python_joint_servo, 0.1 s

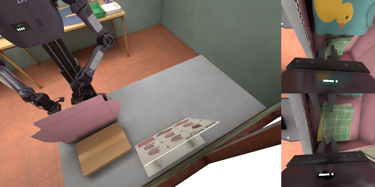R joints -20 23 -23 98 -19 -50 139, 331 -139 55, 26 17 -95, 97 -2 26, 18. L joints 9 23 -64 88 -17 -43 -9, 332 -39 59, 24 -36 -90, 97 -1 26, 18. Torso joints 943. Base. Camera 929 186 885, -51 23 -83, 47 88 -4
right.servo_j([-0.350, 0.408, -0.409, 1.715, -0.333, -0.874, 2.424])
right.gripper.move(0.018)
left.servo_j([0.160, 0.404, -1.123, 1.528, -0.303, -0.752, -0.163])
left.gripper.move(0.018)
torso.move(0.943)
base.move(0.000, 0.000, 0.000)

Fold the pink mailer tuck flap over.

right.servo_j([-0.373, 0.409, -0.389, 1.749, -0.361, -0.897, 2.438])
right.gripper.move(0.021)
left.servo_j([0.147, 0.417, -1.111, 1.569, -0.330, -0.778, -0.144])
